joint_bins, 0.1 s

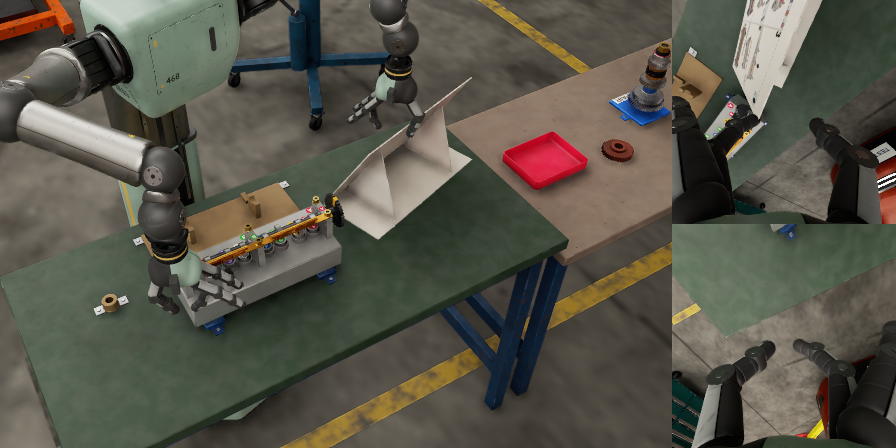R joints 127 46 -131 88 -77 25 71, 576 -375 320, 1 1 -100, 58 81 1, 20, tips 0 -19 145, 23 103 129, 0 18 147, -23 103 129. L joints 130 47 -124 110 -77 23 -8, 504 284 326, 0 -1 -100, 92 40 0, 59, tips 0 39 145, 23 -102 130, 0 -38 147, -23 -99 132. Torso joints 856. Base. Camera 1395 -800 1438, -49 49 -72, 71 71 0

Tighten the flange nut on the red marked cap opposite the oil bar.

129 128 128 128 127 129 128 41 128 128 128 128 128 128 128 128 128 128 128 128 129 131 122 113 127 129 126 121 128 128 128 128 128 128 128 128 128 128 128 128 126 128 128 128
